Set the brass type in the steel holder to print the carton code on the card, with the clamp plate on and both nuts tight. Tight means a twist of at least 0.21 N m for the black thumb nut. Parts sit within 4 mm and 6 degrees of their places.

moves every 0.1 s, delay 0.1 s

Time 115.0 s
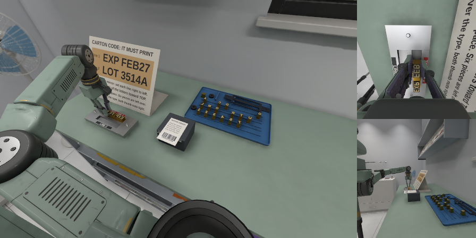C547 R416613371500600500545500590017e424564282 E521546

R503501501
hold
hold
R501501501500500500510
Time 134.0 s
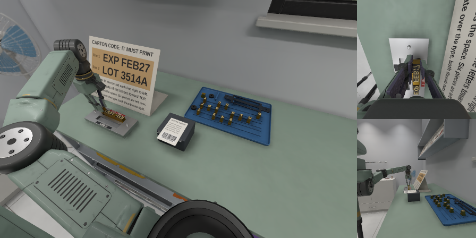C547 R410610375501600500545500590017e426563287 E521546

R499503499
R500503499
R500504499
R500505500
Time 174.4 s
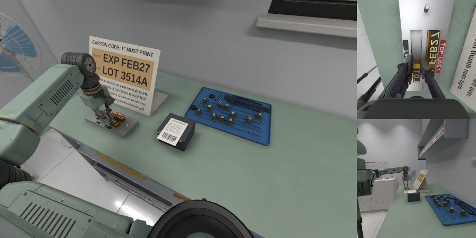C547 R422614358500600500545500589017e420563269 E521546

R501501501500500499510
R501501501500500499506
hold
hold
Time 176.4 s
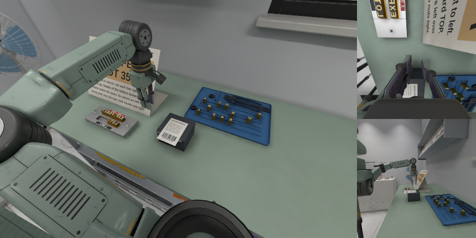C547 R473595363500600500545500589024e429549283 E521546

R561501505
R562503505e525491531
R562507506500499500500
R561512506
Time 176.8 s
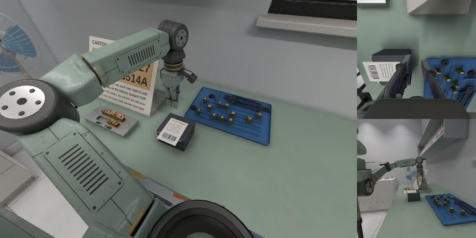C547 R498596365500600500545500589024e438546296 E521546

R563517505
R563520505
R558521505
R551521505
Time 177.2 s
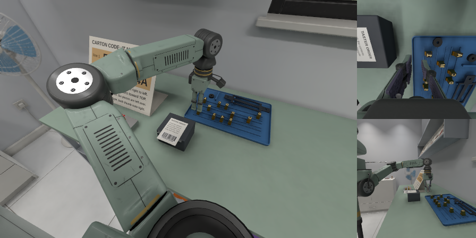C547 R525603367499600500544501590024e451546310 E521546

R539518504
R527514503
R516510502
R507505501
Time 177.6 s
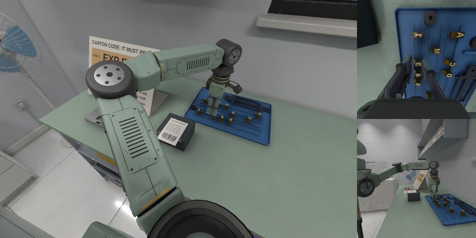C547 R539610368499600500544501590024e462549320 E521546

hold
R500500500
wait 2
R500505500
R500510500
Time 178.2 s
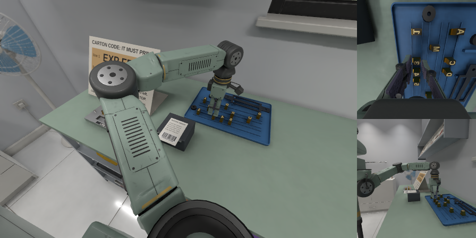C547 R540611368500600500544500590024e464549321 E521546

R500511500
R500509500
R500505500
R500503500500500499490
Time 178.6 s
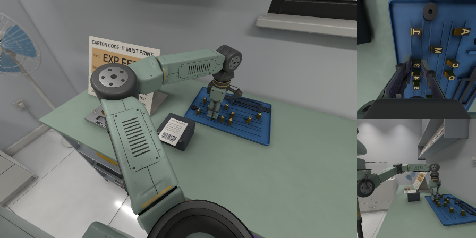C547 R540614368500600500544500590024e463551321 E521546

hold
hold
hold
hold
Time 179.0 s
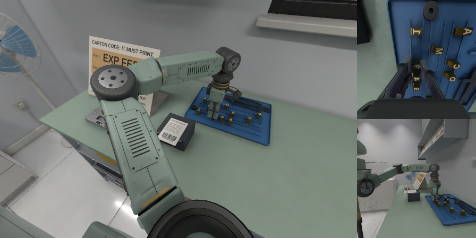C547 R540615368501600500544500590018e463552321 E521546

R500500500500500500494
R500497500
R500485500
R500472500
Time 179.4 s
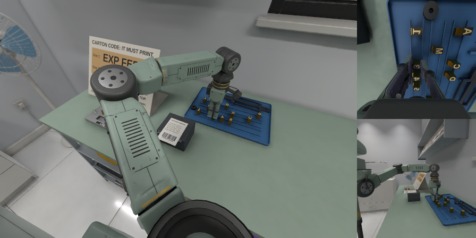C547 R540615368500600500544500590017e463552321 E521546

R500467500
R499468499e502492498
R492472499e497501499
R483474499e490500494
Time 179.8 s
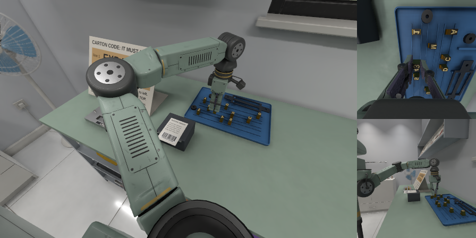C547 R540603368501600500544500590017e464547320 E521546

R467479498e480497486
R455484497
R443490496
R439495496
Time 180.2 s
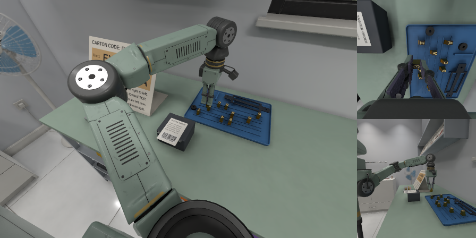C547 R528594367501600500544499590017e455547314 E521546

R435497496
R435499496e468500465
R436500496e472498465
R436500495500500501500
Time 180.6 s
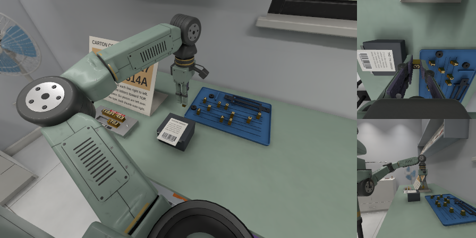C547 R502592366501600500544499590017e440548301 E521546

R435500495
R435501496
R436502496
R436504496
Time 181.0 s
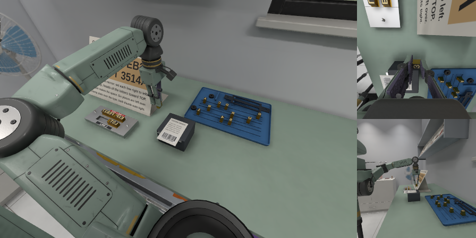C547 R475593364501600500544499590017e430551287 E521546

R437508495
R436513496
R436516496
R437518496
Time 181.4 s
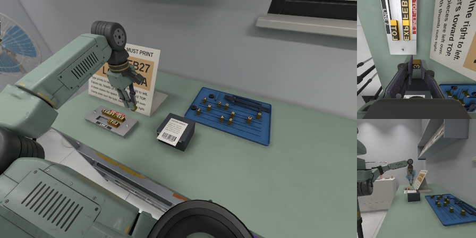C547 R448596362501600500544499590017e424555277 E521546

R444517496500501501500
R453517497
R466513498
R477510499
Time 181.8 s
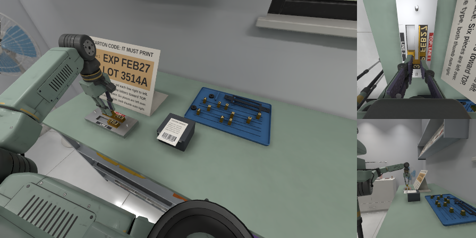C547 R425603360501600500545500589017e421560272 E521546

R489506500
hold
R500500500
hold
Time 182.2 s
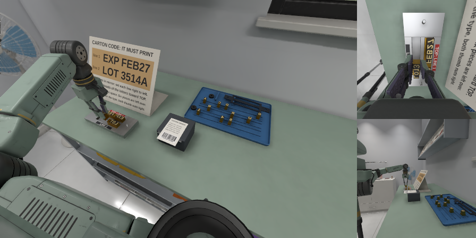C547 R418606360500600500545500589017e420562271 E521546

hold
hold
R500503500
R500507500
R500510500
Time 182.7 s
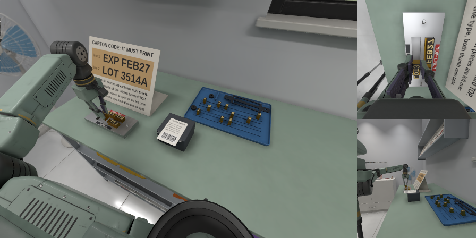C547 R418607360500600500545500589017e420562271 E521546

R500511500
R500509500
R500506499
R500503499
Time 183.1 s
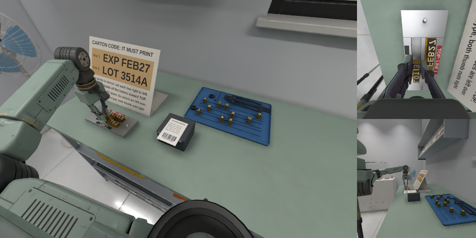C547 R418611360500600500545500589017e420564271 E521546

R500502499
R500503499
R500505500
R500505500
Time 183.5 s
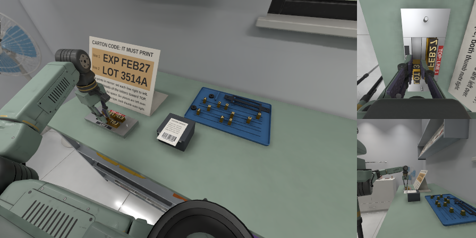C547 R419612360500600500545500589017e420565270 E521546

R500504500
R501503501
R502502501
hold
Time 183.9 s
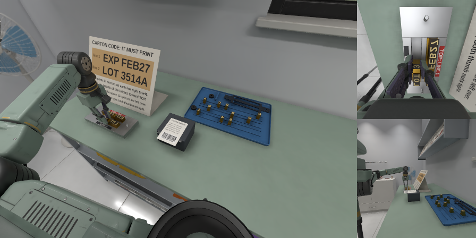C547 R419614360500600500545500589017e420566270 E521546

R502500501
hold
hold
R501500501501500500510
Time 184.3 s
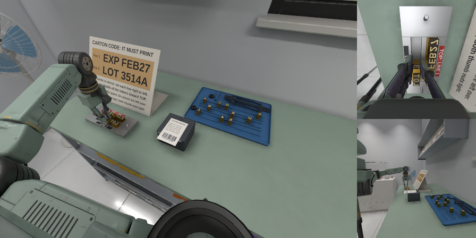C547 R419614360500600500545500589017e420566271 E521546

R501500501501500500506
hold
hold
R500499500
R500497500
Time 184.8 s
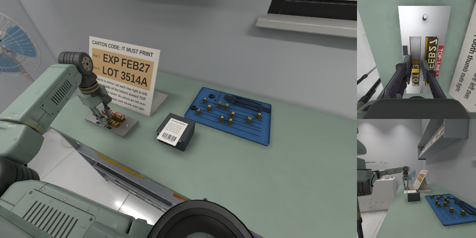C547 R419614360500600501545500589024e419566270 E521546

R500488500
R500477500
R504469500
R512469499
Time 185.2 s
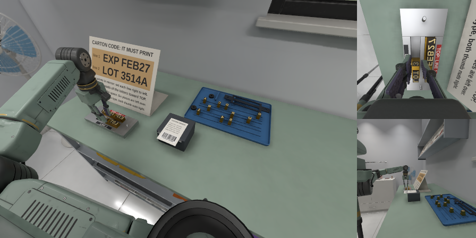C547 R419609360500600501545499589024e420563271 E521546

R525473500
R540479500
R553484501
R562490500499500499500
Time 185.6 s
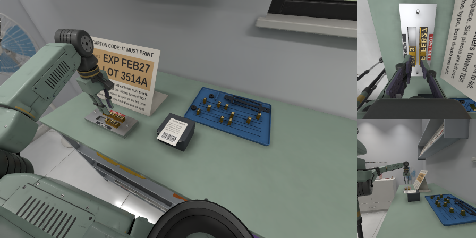C547 R429598360500600501545499589024e422557272 E521546

R563495500
R566498500
R567500500
R567500501
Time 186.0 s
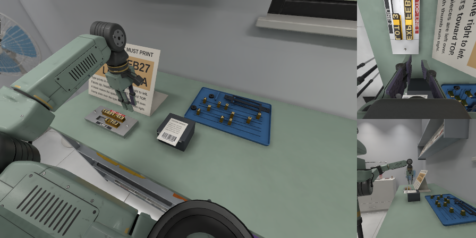C547 R455595360500600500545500589024e424554277 E521546

R565500501
R565500500500499499500
R565500500e521488528
R566500501
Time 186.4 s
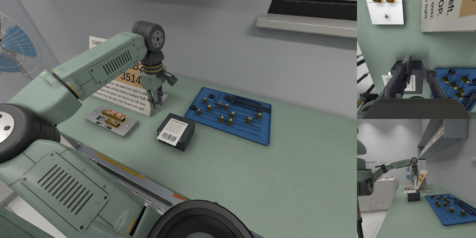C547 R482595360500600500544500590024e430551288 E521546

R565501500
R566503500
R567507500
R566512501
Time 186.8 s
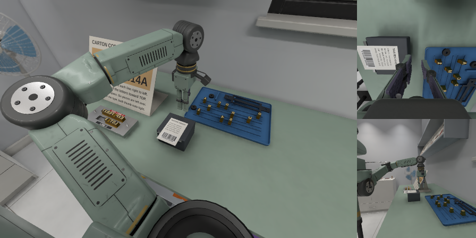C547 R510595360500600500544500590024e442546301 E521546

R566517501
R565519501
R563521500
R554521500
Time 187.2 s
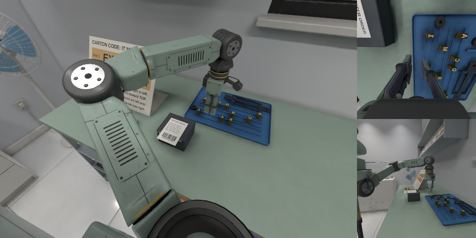C547 R537601360500600500544500590024e459546316 E521546

R541518501
R529515500
R517510501
R507505501
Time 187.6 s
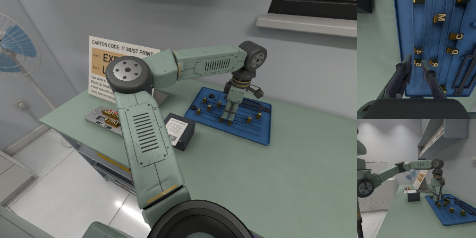C547 R556609360500600500544500590024e472549325 E521546

hold
R500500500
hold
hold
R499505500
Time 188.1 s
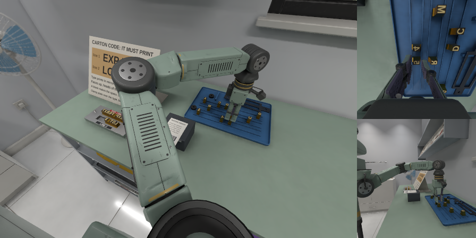C547 R558610360501600500544500590024e474549325 E521546

R499511500500499501500
R500512500
R501509500500500500500
R500505500
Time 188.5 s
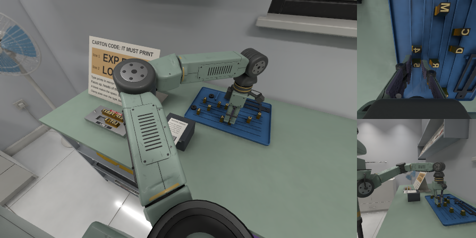C547 R558614360500600500543500590024e474551326 E521546

R499503500500500500490
hold
hold
hold
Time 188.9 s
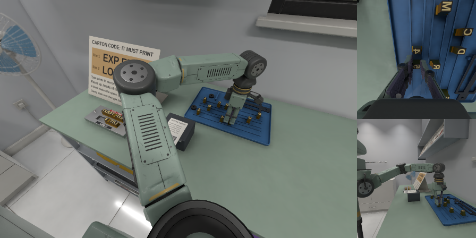C547 R557615360500600500543500590018e473551326 E521546

hold
R500500501500500500494
R500498501
R500486500
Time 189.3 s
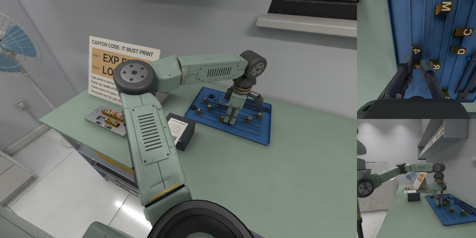C547 R557615360500600500543500590017e474551326 E521546

R500472499
R500465500
R499467500e501491497
R492472500e495502499
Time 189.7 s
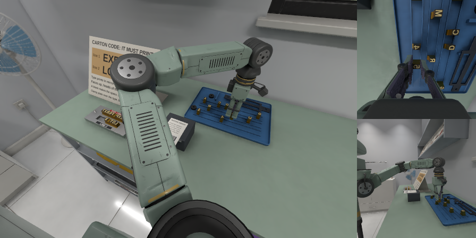C547 R557604360500600500543500590017e474547325 E521546

R482475500e487502495
R466480500
R452484500500500500500
R441489501
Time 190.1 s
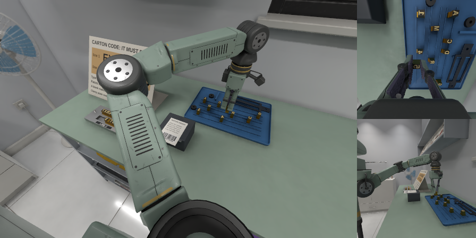C547 R547594360500600500543500590017e469547322 E521546

R435493501
R433498500
R433500500e461500465
R431500501e463500463
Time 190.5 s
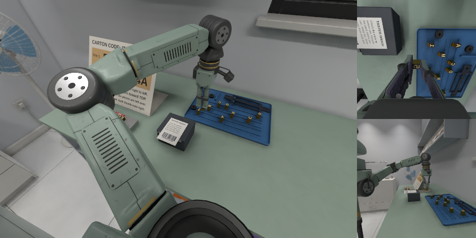C547 R521592360501600501543499590017e450548311 E521546

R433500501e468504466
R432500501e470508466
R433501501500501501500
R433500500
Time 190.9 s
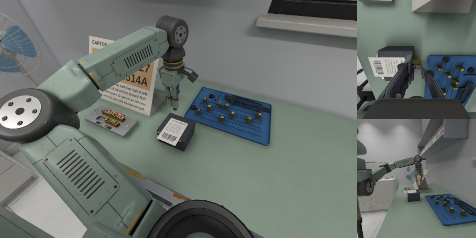C547 R492592361501600500544499590017e435550295 E521546

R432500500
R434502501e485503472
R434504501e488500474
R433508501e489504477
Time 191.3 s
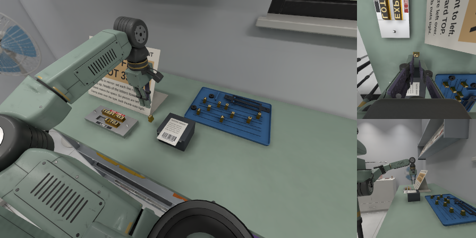C547 R465593361501600500544499590012e427553283 E521546

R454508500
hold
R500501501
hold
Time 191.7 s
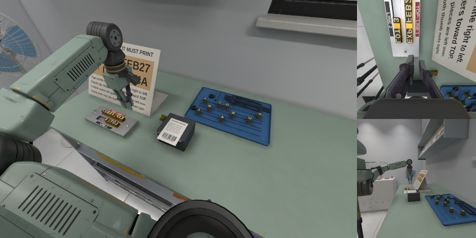C547 R449595361501600500544499590012e424555276 E521546

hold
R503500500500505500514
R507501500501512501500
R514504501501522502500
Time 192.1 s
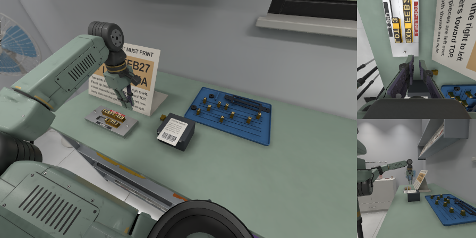C547 R450595361500600501549500587016e424555277 E521546

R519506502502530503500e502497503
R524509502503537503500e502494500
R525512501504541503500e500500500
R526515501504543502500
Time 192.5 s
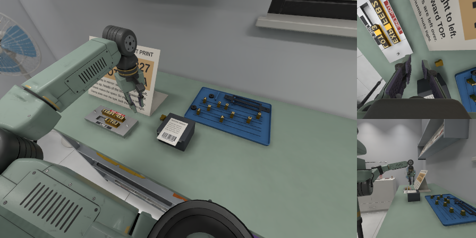C547 R458598362497600505582500557026e424554278 E521546

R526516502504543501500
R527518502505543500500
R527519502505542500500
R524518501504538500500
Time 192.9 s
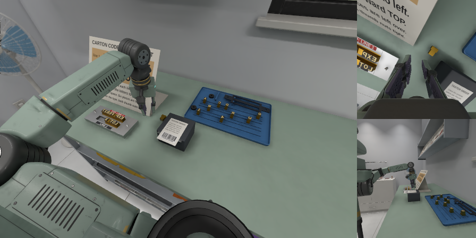C547 R469605362501599512600500498026e423561279 E521546

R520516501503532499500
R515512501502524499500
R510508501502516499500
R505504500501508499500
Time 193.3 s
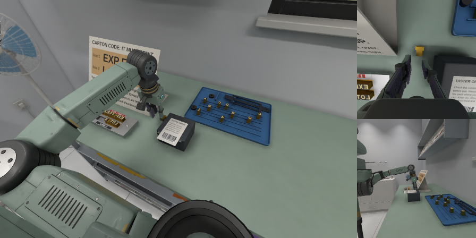C547 R477611363507599515590500457026e423568280 E521546

hold
hold
R500500500500500500500
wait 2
R501505501
R502510501
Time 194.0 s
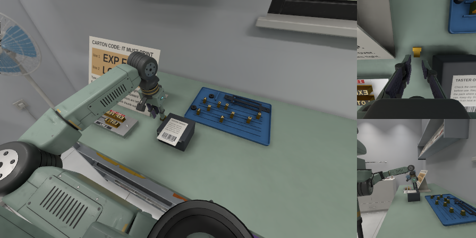C547 R478612363508598515588500453026e422570280 E521546

R503514502
R502515503
R501513502
R500511501
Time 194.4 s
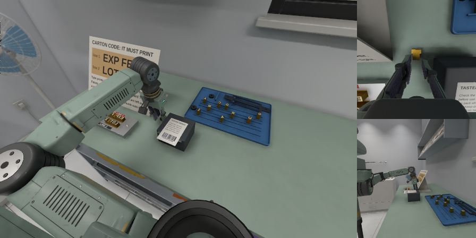C547 R479617364508598515588500453026e423572281 E521546

R501506501
R500503501500500500487
hold
R500501500
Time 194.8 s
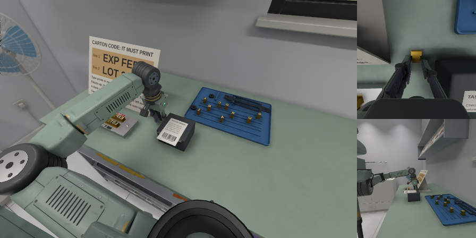C547 R479620364508598515588500453025e423574282 E521546

hold
hold
hold
R500500500500500500492
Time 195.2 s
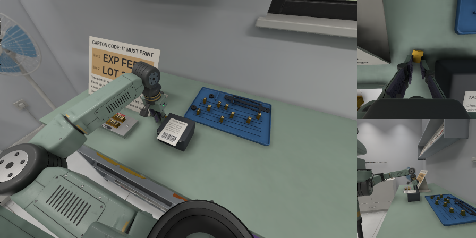C547 R479620364508598515588500453018e423574282 E521546

Re500490498
Re500480496
Re501476496
R500493500
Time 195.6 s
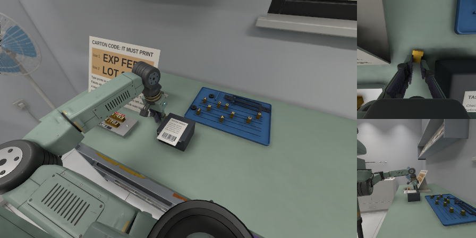C547 R479620364508598515588500453018e423570281 E521546

R500478500
R500465500
R500460500
R500465499500498500500
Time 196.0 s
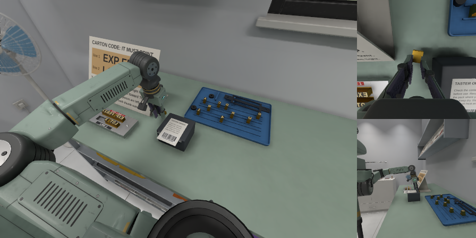C547 R479610364508598515588500453018e423563280 E521546

R498469497500495500500
R495475494499491501500
R490480491498485501500
R487487488496480501500
